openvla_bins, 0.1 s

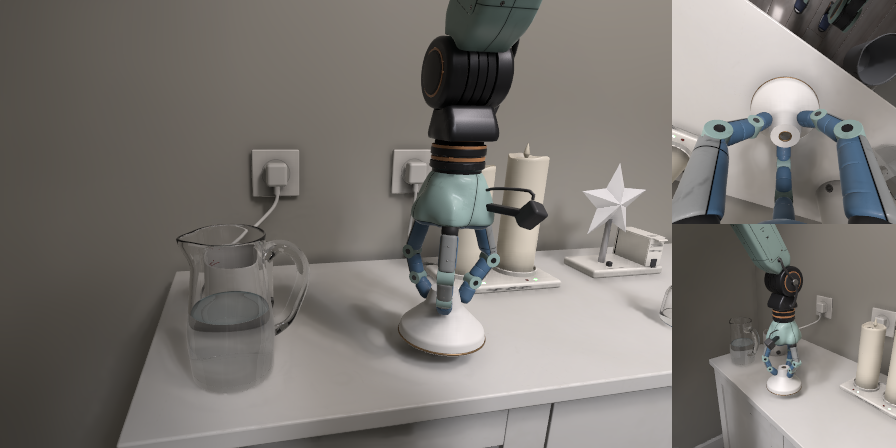R 132 84 532, -2 96 26, -97 4 -22, 34, tips 0 -24 146, 23 12 146, -22 12 147. Camera 294, 2 -96 -27

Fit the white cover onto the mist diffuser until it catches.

126 114 126 128 128 128 35 128 128 128 128 128 128 128 128 128
